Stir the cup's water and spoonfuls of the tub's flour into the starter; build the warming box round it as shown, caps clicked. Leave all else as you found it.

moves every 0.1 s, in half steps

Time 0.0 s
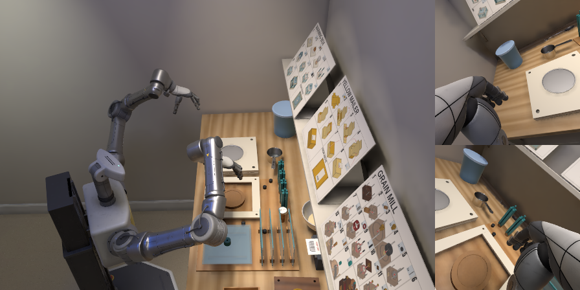C539 R488807576500600500594500535104t509490633i525612635m507613635r489613631e473781484 L441794693500600500406500465104t509510633i525388635m506387635r489387631e350798703

R498498497 L498498497
R498496497 L498496497
R499492498e501494502 L499490498e506494501
R500484497e501486502 L500482497e506484501
R499474496e503478500 L499474496e503476500
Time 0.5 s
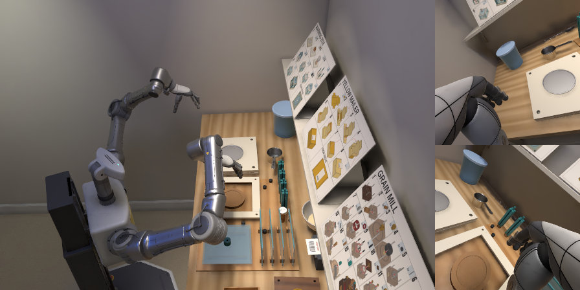C539 R488804576500600500594500535104t509490633i525612635m507613635r489613631e473779484 L441791693500600500406500465104t509510633i525388635m506387635r489387631e350796703

R498468497e503472500 L498466497e503470500
R498462497e501464502 L498460497e503464500
R499454498e501460502 L498454497e507460499
R499448498e501458504 L498448497e510458500
R499448498e501458504 L499446498e512458499
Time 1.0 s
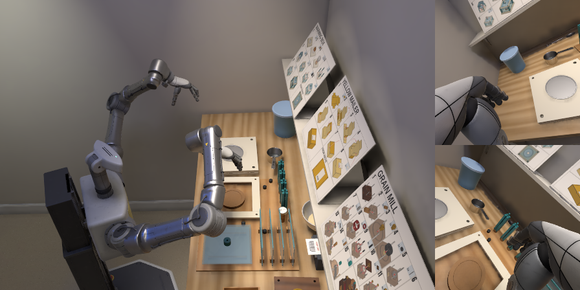C539 R488794576500600500594500535104t509490633i525612635m507613635r489613631e473769485 L441781693500600500406500465104t509510633i525388635m506387635r489387631e351786703

R499454496e501460502 L500452497e507460499
R499460496e503462500 L499458496e506460501
R498458497e501460502 L499456496e506460501
R499458498e501460502 L499458496e503460500
R499458498e501462502 L498458497e503460500
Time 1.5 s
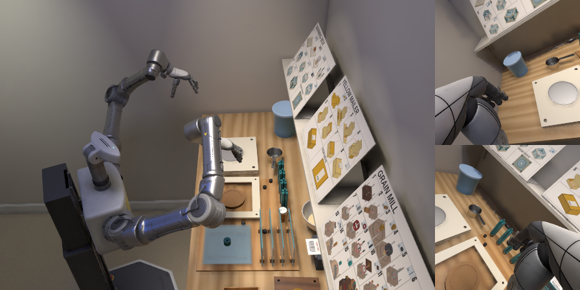C539 R488781576500600500594500535104t509490633i525612635m507613635r489613631e473757485 L441768693500600500406500465104t509510633i525388635m506387635r489387631e351774703

R498460497e501464502 L499460498e503462500
R499460496e501464502 L499460498e506464501
R499460496e503464500 L498460497e504464502
R499458498e501462502 L499456496e504460502
R498458497e501462502 L499456496e504460499
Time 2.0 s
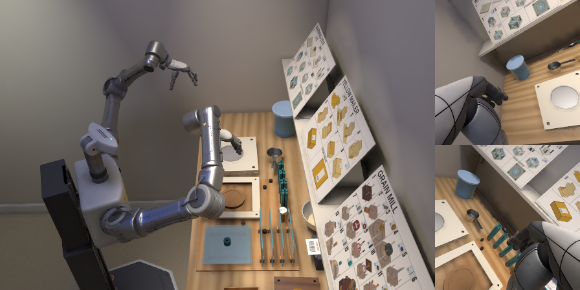C539 R488770576500600500594500535104t509490633i525612635m507613635r489613631e473746485 L441757693500600500406500465104t509510633i525388635m506387635r489387631e351764703

R498460497e501464502 L498458497e506462501
R499460496e503464500 L498460497e504464502
R500458497e501460502 L499458496e506460501
R499458498e501460502 L499458496e504460499
R498460497e502464503 L498458497e503462500
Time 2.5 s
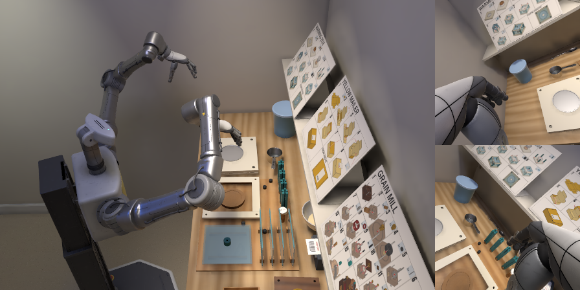C539 R488760576500600500594500535104t509490633i525612635m507613635r489613631e473735485 L441747693500600500406500465104t509510633i525388635m506387635r489387631e351752703

R498458497e502464503 L498456497e506462501
R498460497e501464502 L498458497e506462501
R499462496e501464502 L499462496e506464501
R499460496e501464502 L499460496e506464501
R498460497e501464502 L499460498e506462501
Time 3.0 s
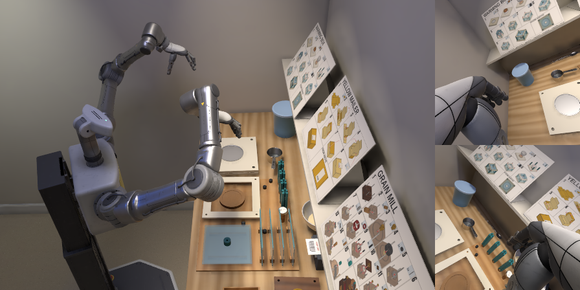C539 R488748576500600500594500535104t509490633i525612635m507613635r489613631e473725485 L441735693500600500406500465104t509510633i525388635m506387635r489387631e351742703

R498460497e502464503 L498460497e504462502
R498458497e504462502 L498458497e506460501
R498454497e501458502 L499454496e506458501
R499456496e501460502 L499454496e506458501
R499458496e501462502 L498456497e504460499
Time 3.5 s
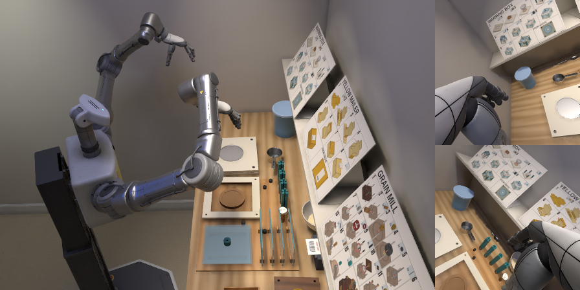C539 R488737576500600500594500535104t509490633i525612635m507613635r489613631e473713485 L441724693500600500406500465104t509510633i525388635m506387635r489387631e351731703

R499462496e501464502 L498460497e503462500
R499462498e502464503 L498460497e506464501
R499464498e504464502 L499464496e504464502
R498470497e504466499 L499470496e498464501
R499478496e504476499 L498476497e498472501
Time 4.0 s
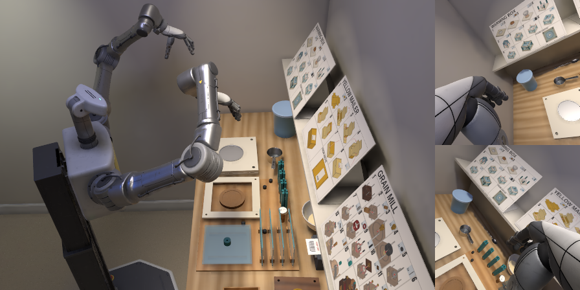C539 R488728577500600500594500535104t509490633i525612635m507613635r489613631e473703484 L441715693500600500406500465104t509510633i525388635m506387635r489387631e350720703

R499486496e503488500 L498484497e503486500
R498492497
hold
hold
hold
hold
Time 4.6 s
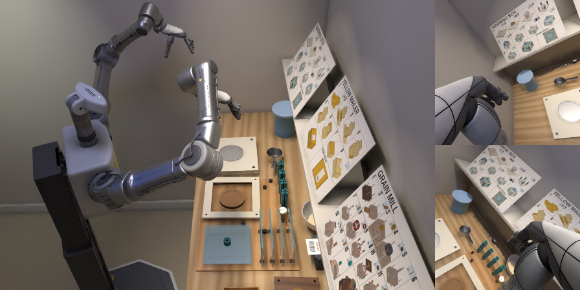C539 R488727577500600500594500535104t509490633i525612635m507613635r489613631e473701484 L441714693500600500406500465104t509510633i525388635m506387635r489387631e350718703

R490498503505498504500
R480498513512498509500
R471500525517496515500 L498496497
R465500533522494518500
R457496536524494522500
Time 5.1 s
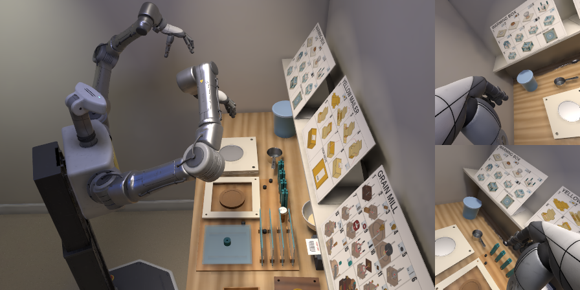C539 R483727582492599509593504538104t509490633i525612635m507613635r489613631e475704485 L441714693500600500406500465104t509510633i525388635m506387635r489387631e350718703

R454494538527494525500
R454492538528494526500
R453488537528496529500
R454484536526496530500
R455480533526496530500
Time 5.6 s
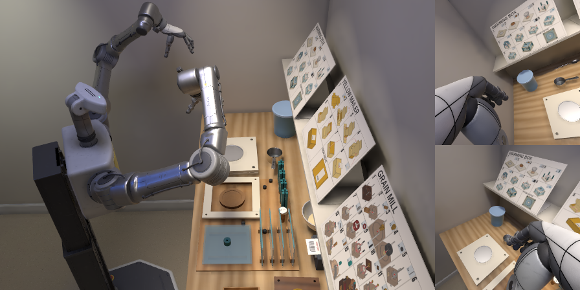C539 R469724595466588533588517545104t509490633i525612635m507613635r489613631e479711488 L441714693500600500406500465104t509510633i525388635m506387635r489387631e350718703

R457476529526498530500
R457474526525498532500
R460470524523498533500
R462468522523500533500
R465466520523500533500
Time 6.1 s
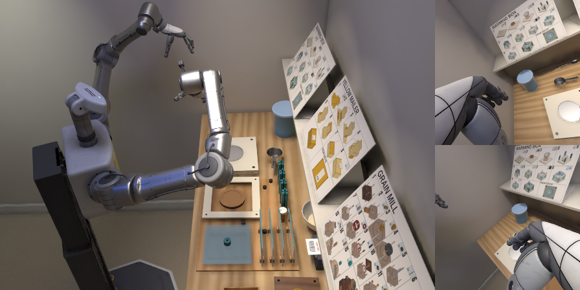C539 R458717603445568549581530551104t509490633i525612635m507613635r489613631e482718491 L441714693500600500406500465104t509510633i525388635m506387635r489387631e350718703

R467462516520500532500
R469460512520500532500
R470458511520500532500
R475458510519500534500
R476456508517500535500
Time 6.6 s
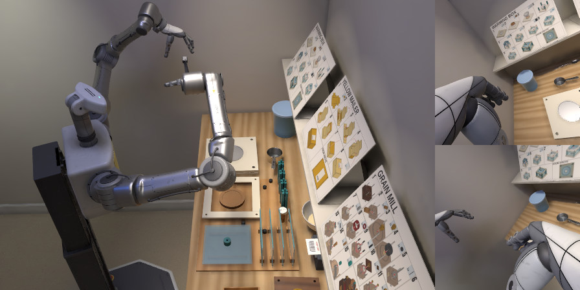C539 R448704609427535559568544558104t509490633i525612635m507613635r489613631e484724494 L441714693500600500406500465104t509510633i525388635m506387635r489387631e350718703

R481456505517502535500
R484452502517502535500
R486452501515500536500e505520506
R489452499515500536500e505522506
R493452498515502536500
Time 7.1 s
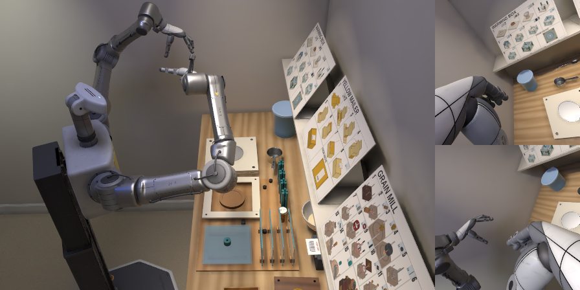C539 R444690611422500563552555565104t509490633i525612635m507613635r489613631e485729496 L441714693500600500406500465104t509510633i525388635m506387635r489387631e350718703

R496452495514502537500
R501454494513500536500
R502454493513500536500
R505454491513500536500
R508454491511500537500
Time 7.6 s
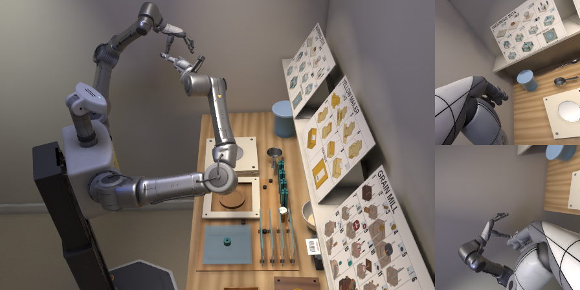C539 R444677611427470562535562571104t509490633i525612635m507613635r489613631e486734498 L441714693500600500406500465104t509510633i525388635m506387635r489387631e350718703

R513458490511500537500
R514458489511500537500
R516460488511500537500
R520460487509500538500
R523462487509500538500
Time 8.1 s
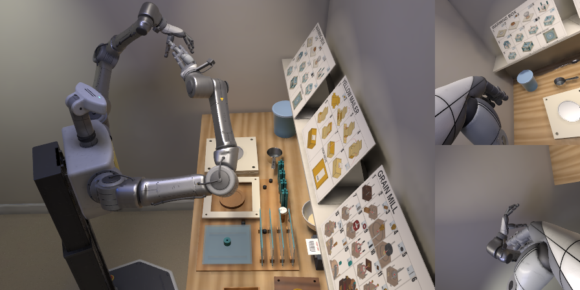C539 R450664608446438557510563577104t509490633i525612635m507613635r489613631e487738499 L441714693500600500406500465104t509510633i525388635m506387635r489387631e350718703

R525464486508500537500
R526468485508498537500
R529470485508498537500
R532472485508498537500
R535474486507500538500
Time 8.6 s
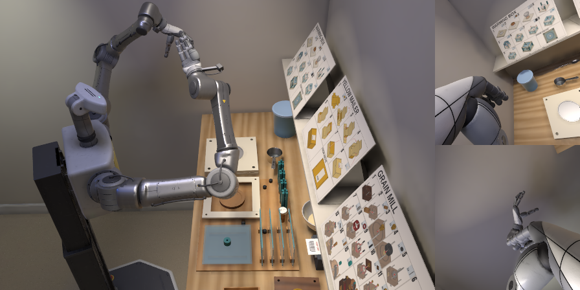C539 R458655605467421552490557581104t509490633i525612635m507613635r489613631e487740498 L441714693500600500406500465104t509510633i525388635m506387635r489387631e350718703

R536476485507500538500
R535478483508498537500
R536482485507498538500
R536486487506498534500
R523490490503498520500
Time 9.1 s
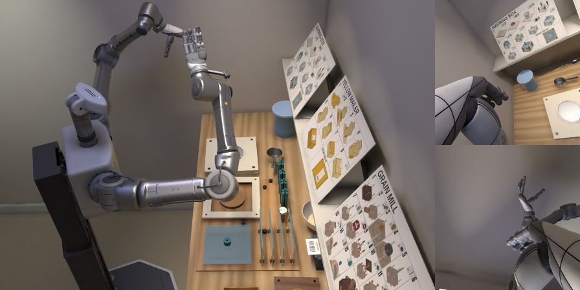C539 R471649602499411546469544584104t509490633i525612635m507613635r489613631e487739495 L441714693500600500406500465104t509510633i525388635m506387635r489387631e350718703

hold
R498498494501500502500
hold
R499498496501500502500
R515496493502500516500
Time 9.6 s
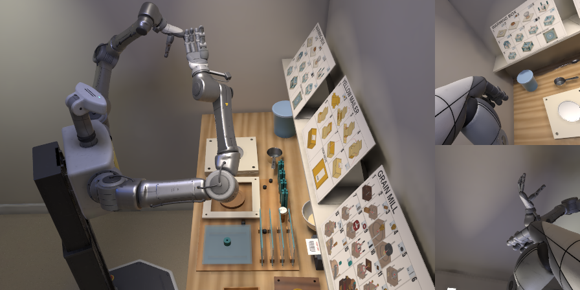C539 R473648601503411545466542585104t509490633i525612635m507613635r489613631e487739495 L441714693500600500406500465104t509510633i525388635m506387635r489387631e350718703

R531494488503498530500
R539492485505498536500
R543494484505498536500
R543500487505496536500
R543502487505496539500
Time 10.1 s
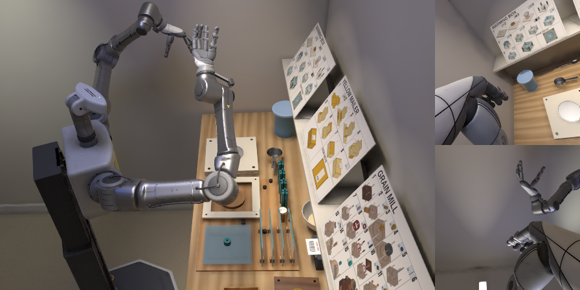C539 R485647599530414542453525585104t509490633i525612635m507613635r489613631e486737490 L441713693500600500406500465104t509510633i525388635m506387635r489387631e350718703

R541506488505498539500
R541508488505498536500
R540510486505498536500
R540512489504498538500
R538514491504496538500
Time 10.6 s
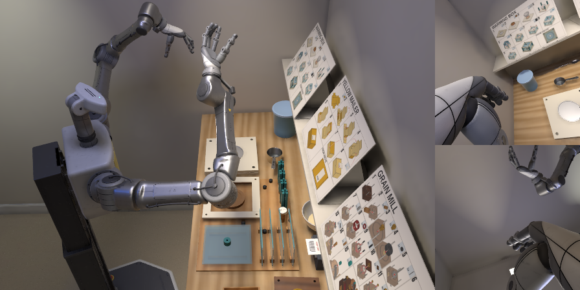C539 R498651597558428539446503584104t509490633i525612635m507613635r489613631e484733484 L441714693500600500406500465104t509510633i525388635m506387635r489387631e350718703

R538518491504496538500
R538524491504498538500
R535524490504498538500
R534526491504498538500
R531528491504498538500
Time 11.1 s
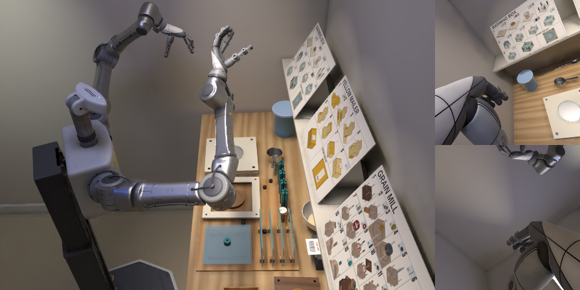C539 R510658595578451539447480582104t509490633i525612635m507613635r489613631e483731480 L441714693500600500406500465104t509510633i525388635m506387635r489387631e350718703

R529530492504498538500
R528532494502498539500
R528536494502498539500
R525538493504498538500
R522540493504498538500
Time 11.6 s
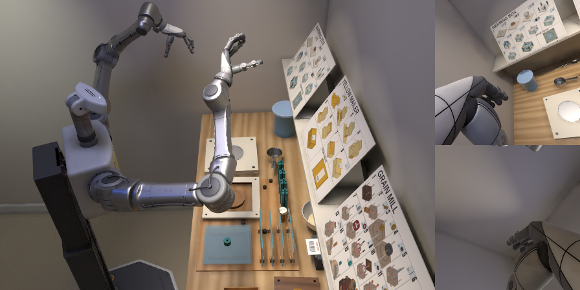C539 R518668594589478539455461580104t509490633i525612635m507613635r489613631e482729477 L441714693500600500406500465104t509510633i525388635m506387635r489387631e350718703

R521540494501498537500
R518542494501500537500
R514544495502500539500
R511546494502500539500
R509546495499500538500
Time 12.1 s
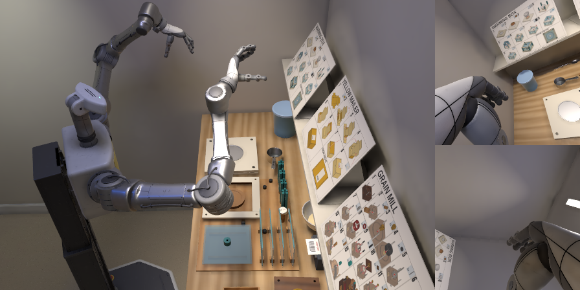C539 R524683594591513540473444578104t509490633i525612635m507613635r489613631e481728474 L441714693500600500406500465104t509510633i525388635m506387635r489387631e350718703

R506548495499500538500
R504548495501500537500
R502548493499502538500
R499550493498502537500
R494550492498502537500
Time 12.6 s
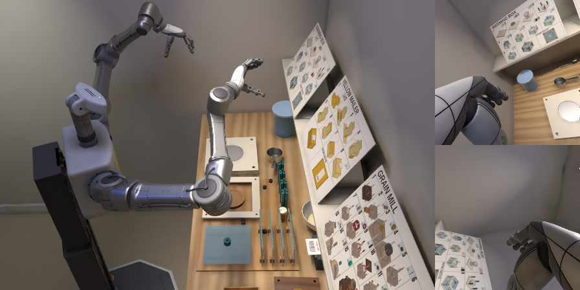C539 R526697593582541540493438578104t509490633i525612635m507613635r489613631e479726472 L441714693500600500406500465104t509510633i525388635m506387635r489387631e350718703

R491552492497502538500
R488552491497504538500e494484495
R485550491497504538500e495486496
R483550488494504538500e496490495
R480550488494504538500e496492495
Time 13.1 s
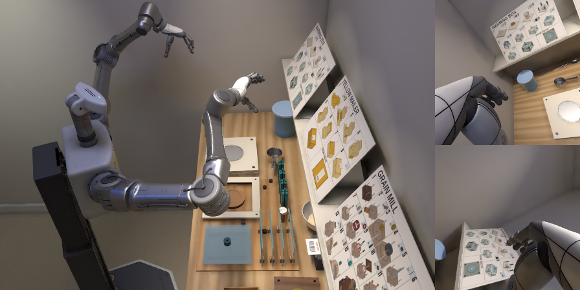C539 R522713592563568536517442580104t509490633i525612635m507613635r489613631e478724470 L441713693500600500406500465104t509510633i525388635m506387635r489387631e350718703

R477550487494506538500
R475550484493506536500
R471550482490506536500
R468550482488508537500
R467546480487508535500
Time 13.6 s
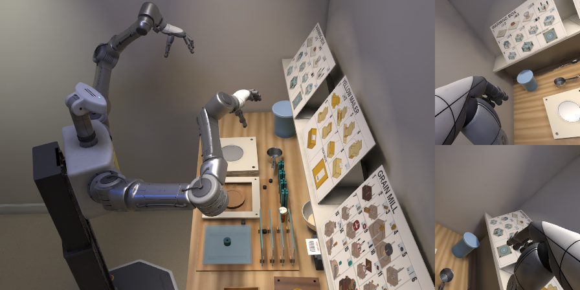C539 R514730587534590527542460582104t509490633i525612635m507613635r489613631e477722468 L441713693500600500406500465104t509510633i525388635m506387635r489387631e350718703

R466544479487508533500
R467538477488508530500
R473532478488506524500
R479522483491504517500
R486514488494504512500
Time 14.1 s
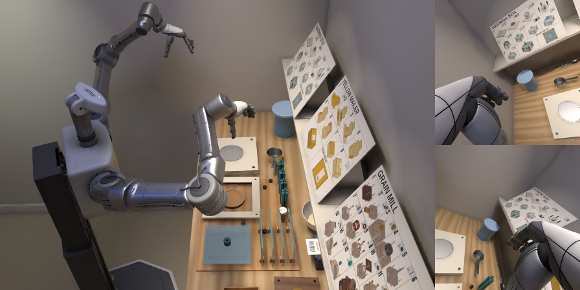C539 R505741582512598516554480582104t509490633i525612635m507613635r489613631e476720468 L441713693500600500406500465104t509510633i525388635m506387635r489387631e350718703

hold
hold
R498498497
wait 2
Rr500498500
Rr499479500
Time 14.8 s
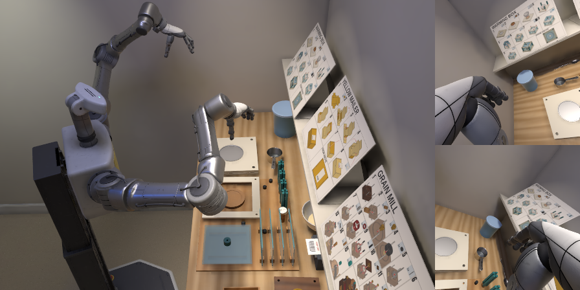C539 R504742582510599514555483581104t509490633i525612635m507613635r489613631e476720468 L441713693500600500406500465104t509510633i525388635m506387635r489387631e350718703

Ri501500500r499445485
Rr500437458
Rr501455444
Rr502483456
hold
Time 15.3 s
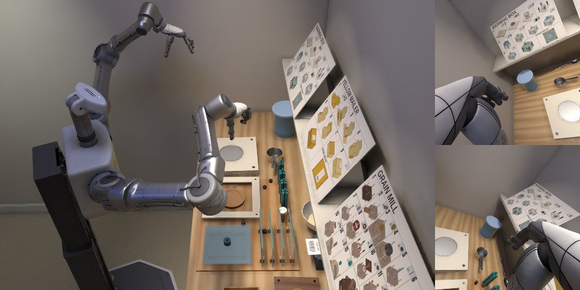C539 R504742582510599514555483581104t509490633i526612635m507613635r489543578e476720468 L441714693500600500406500465104t509510633i525388635m506387635r489387631e350718703

hold
Rr500500498
Re513528510
R499498498e525558519
Re531574529
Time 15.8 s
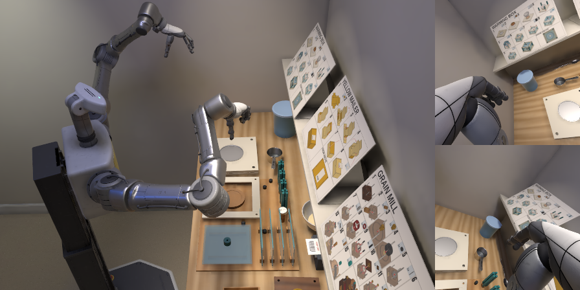C539 R504741582510598515555483581104t509490633i526612635m507613635r489543572e478726469 L441713693500600500406500465104t509510633i525388635m506387635r489387631e350718703

Re530582535
Re527580545
Re525584552
Re521582557
Re515576562
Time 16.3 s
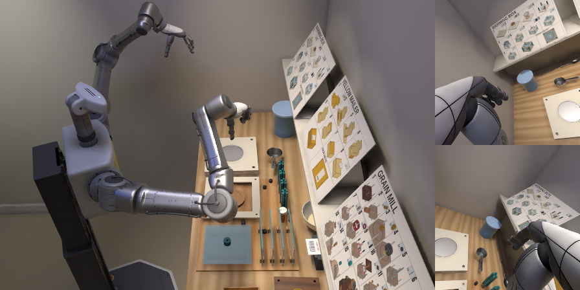C539 R505741582509598515556482581104t509490633i526612635m507613635r489543572e485748481 L441713693500600500406500465104t509510633i525388635m506387635r489387631e350718703

Re510550548
hold
hold
hold
hold
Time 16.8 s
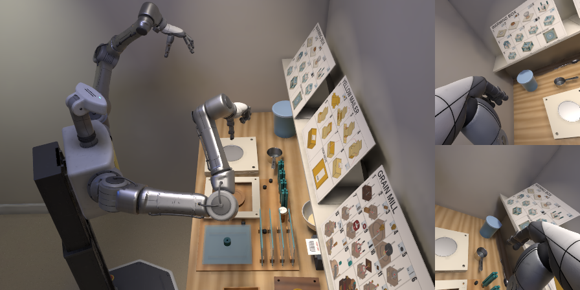C539 R505742582510598514556483581104t509490633i526612635m507613635r489543572e486754486 L441713693500600500406500465104t509510633i525388635m506387635r489387631e350718703

R509512488500502500500t501504501i500497501m500498500
R521528481500504497500t501507501i500494501m500494500
R535544473502506496500t502510500i500491500m500491500
R544558466502510493500t502510500i500490500m500490500
R552568457502510493500t502510500i500491499m500489500
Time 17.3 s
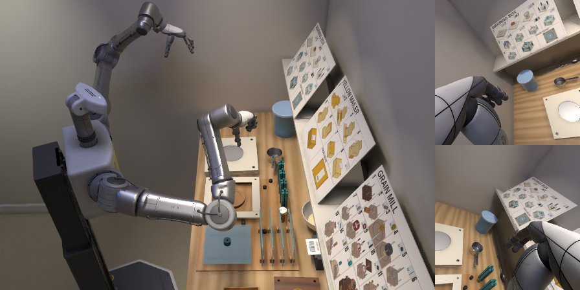C539 R512751577513598515559480578086t510500634i526602636m506604635r489543572e484761480 L441714693500600500406500465104t509510633i525388635m506387635r489387631e350718703

R557572453504510492500t502510500i500491500m500489500
R559574452504510492500t502511500i500490500m500489500
R559574452504510492500t502511500i500489500m500489500
R558576450504510492500t502510500i500489500m500489500
R558574450504510492500t502510500i500489500m500489500
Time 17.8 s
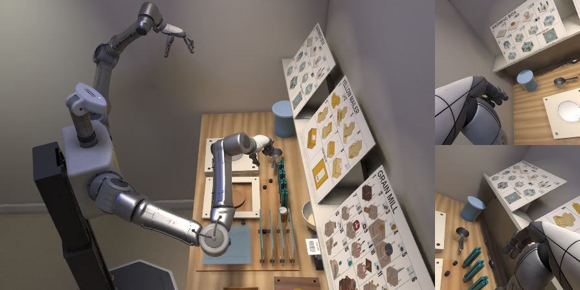C539 R529771564521596516564474572054t513516634i526586636m506587635r489543572e477776467 L441713693500600500406500465104t509510633i525388635m506387635r489387631e350718703

R559574449504508492500t500503500i500498500m500498500
R558574447505506494500t501514498i499493499m500493498r500501497
R559572446505506494500t500499500i500498500m500498500r500501500
R558570445504506495500t500501500i500497500m500497500
R560570443505506496500t500508499i500495500m500495500r500499500
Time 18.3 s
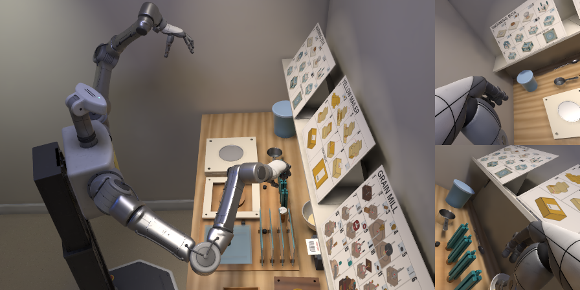C539 R546792550527595518567468567039t514524634i525579635m506579635r489544571e468788458 L441713693500600500406500465104t509510633i525388635m506387635r489387631e350718703

R561568442505504496500t500499500i500499500m501500500r500499501
R560566443505502496500i500501500
R560568443506500498500t499494501r500500501
R559570446
R557570453504498502500
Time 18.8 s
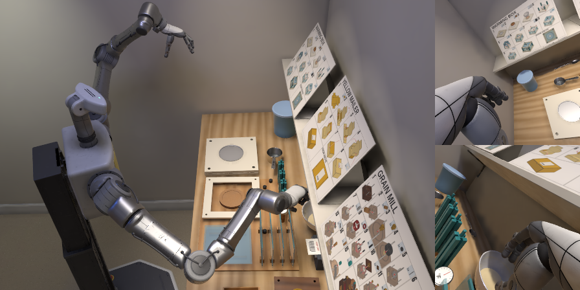C539 R563811535529593522567464565040t514523634i525579635m507579635r489543572e464793455 L441713693500600500406500465104t509510633i525388635m506387635r489387631e350718703

R550564466502498503500
R540554476501498504500
R526542488501498504500
R515526493501498502500
R508510497
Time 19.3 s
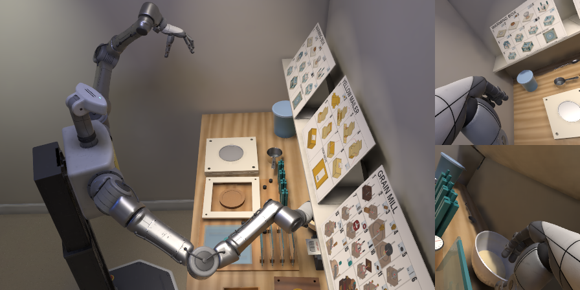C539 R573825529524594525567465566040t514523634i525579635m507579635r489543572e467793459 L441714693500600500406500465104t509510633i525388635m506387635r489387631e350718703

hold
hold
hold
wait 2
R496496498
hold
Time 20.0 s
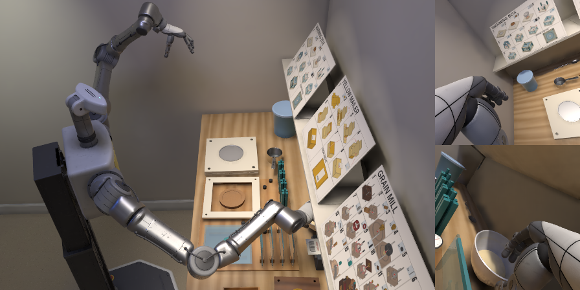C539 R573826529525594524567465566040t514523634i525579635m507579635r489543572e467793459 L441713693500600500406500465104t509510633i525388635m506387635r489387631e350718703

hold
hold
R497498500e507490502
Re508474494
Re511464489
Re511462489
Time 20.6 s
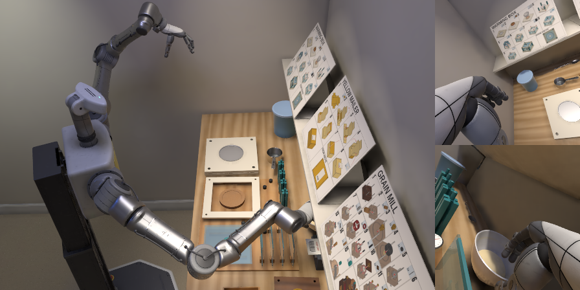C539 R573826529524594524567465566040t514523634i525579635m507579635r489543572e468788457 L441713693500600500406500465104t509510633i525388635m506387635r489387631e350718703

hold
hold
hold
R500514500
R502530503
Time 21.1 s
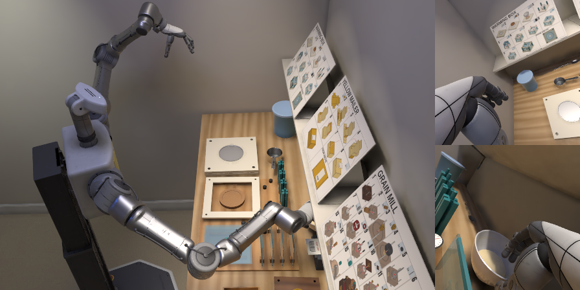C539 R573827529525594525567465566040t514523634i525579635m507579635r489543572e468786456 L441713693500600500406500465104t509510633i525388635m506387635r489387631e350718703

R504540505
R505542506
R502536506
R501526504
R498512501
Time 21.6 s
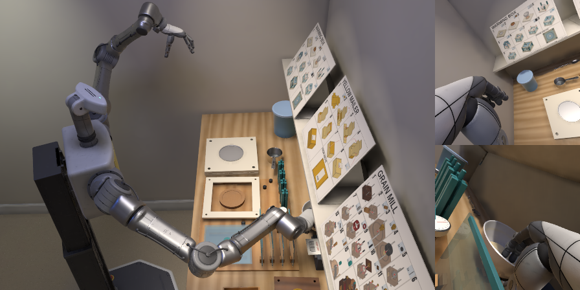C539 R575837530524594525567465566040t514523634i525579635m507579635r489543572e469791461 L441713693500600500406500465104t509510633i525388635m506387635r489387631e350718703

R499502498
hold
Rt500502500i500498500m499499500
Rt501505500i500495500m499496500
Rt501505500
Rt501504500i500495500m500496500
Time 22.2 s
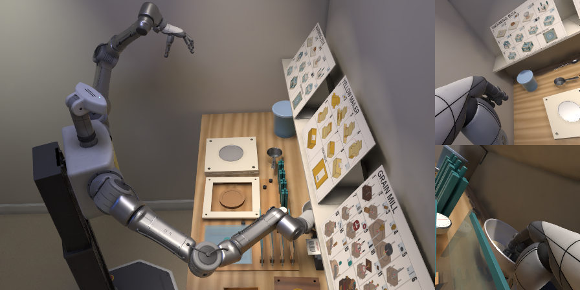C539 R575838530525594524567465566032t515527634i525575635m506576635r489543572e469791461 L441713693500600500406500465104t509510633i525388635m506387635r489387631e350718703

Rt501504500i500495500m500496500
Ri500495500m500496500
Rt501503500i500495500m500496500
Rt501503500i500495500m500496500
Rt501503500i500495500m500496500
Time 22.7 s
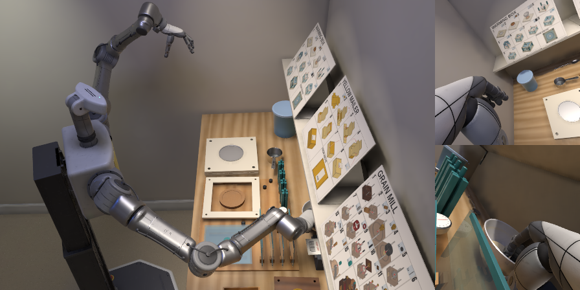C539 R575838530525594524567465566022t515531634i525568635m506571635r489543572e469791461 L441713693500600500406500465104t509510633i525388635m506387635r489387631e350718703

Rt501503500i500495500m500496500
Rt501504500i500495500m500496500
Ri500500499m500496500
Rt501504500i500500499m500496500
Rt501504500m500498500
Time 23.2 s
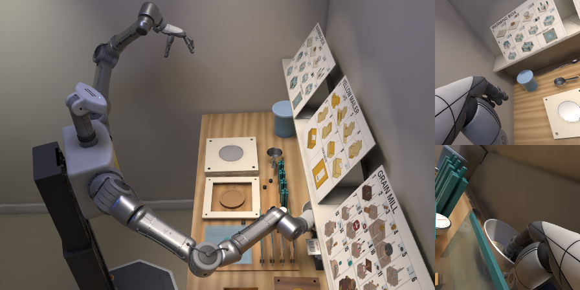C539 R575838531525594524567465566012t516536634i526565635m506565635r489543572e469791461 L441713693500600500406500465104t509510633i525388635m506387635r489387631e350718703

Rm500501500
Rt501503500i500501500
Rt500503500
Rt500503500
Rt500503500
Rt500503500
Rt500503500
Rt500503500
